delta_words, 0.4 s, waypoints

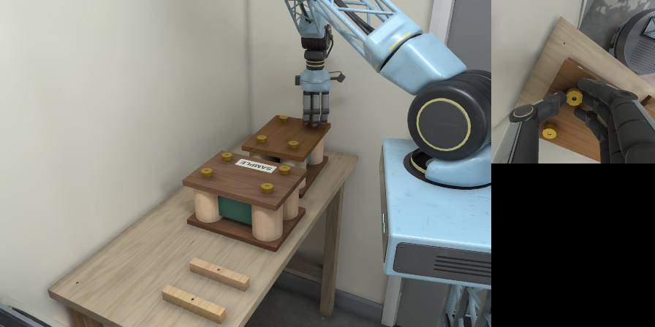R 218 573 1417, 0 100 0, 3 0 -100, 27, tips 0 -24 177, 30 18 177, 0 26 179, -30 13 177. Base. Camera 754, -1 47 88, 100 3 0

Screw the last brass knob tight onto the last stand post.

R left 1 up 1 cw 12 close 15t500505498i500500500m500493498r500500500 B500500500
